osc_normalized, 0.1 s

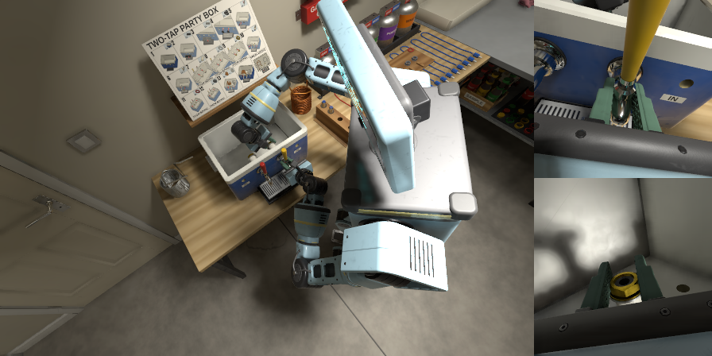R 455 -239 147, -34 -37 -87, -61 -62 50, 30. L 363 -144 163, 69 -63 -36, -68 -73 -2, 23. Base. Camera 175 386 1079, 24 -42 -87, -96 -22 -16

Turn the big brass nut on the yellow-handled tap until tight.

[0.000, 0.000, 0.000, 0.000, 0.000, 0.000, 0.23, 0.000, 0.000, 0.000, 0.000, 0.000, 0.000, 1.00, 0.000, 0.000, 0.000]
